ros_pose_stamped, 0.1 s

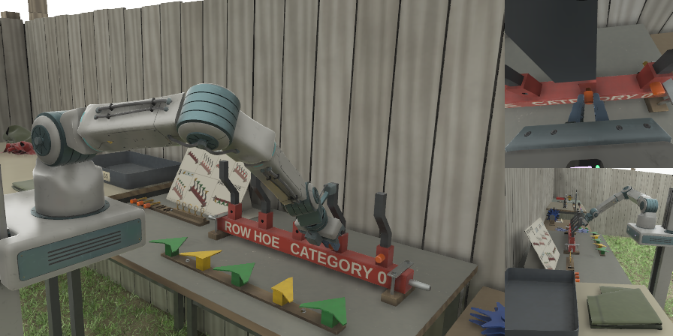R 575 -378 101, 71 0 -71, 0 -100 -1, 16. Base. Camera -414 -930 552, 75 63 -22, 65 -76 2
pose: {position: {x: 0.5753, y: -0.3779, z: 0.1011}, orientation: {x: -0.924, y: 0.002, z: -0.382, w: 0.002}}
gripper: {position: 0.0163}
base: {forward: 0.0000, left: 0.0000, turn_left: 0.000}

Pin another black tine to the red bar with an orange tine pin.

pose: {position: {x: 0.5807, y: -0.3781, z: 0.1020}, orientation: {x: -0.924, y: 0.002, z: -0.381, w: 0.002}}
gripper: {position: 0.0002}
